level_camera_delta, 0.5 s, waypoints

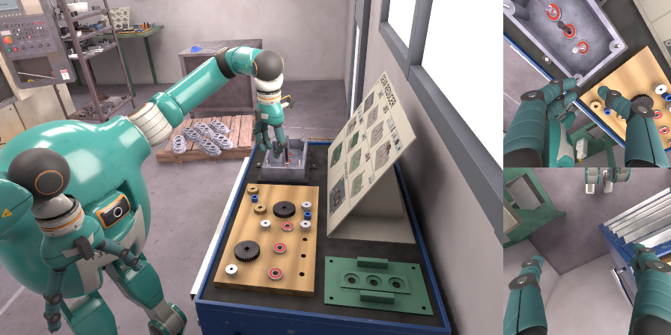R -304 461 388, 0 100 0, 60 0 80, 126, tips 0 -75 146, 12 74 147, -12 74 147. L 16 459 834, -2 100 6, 56 6 -83, 31, tips 0 24 145, 12 -24 147, -12 -23 147. Base. Camera 1534, -4 52 85, 100 8 0

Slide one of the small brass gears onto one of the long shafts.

R500500500i500500500 L445543434493486498501t500501500i500499500m500499500 B500500500
